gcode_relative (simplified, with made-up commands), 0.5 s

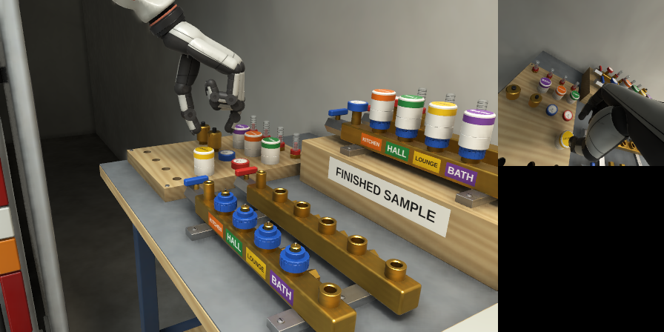R 643 -12 989, -2 -1 -100, 90 -44 -1, 27, tips 21 33 176, 22 100 178, 9 62 105, -14 57 94, -31 55 84. Base. Camera 153 -672 1202, 62 70 -34, 75 -66 2

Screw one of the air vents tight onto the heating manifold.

G91 G1 X59.8 Y97.1 Z-2.3 A0.4 B-0.3 C17.1 S25.9
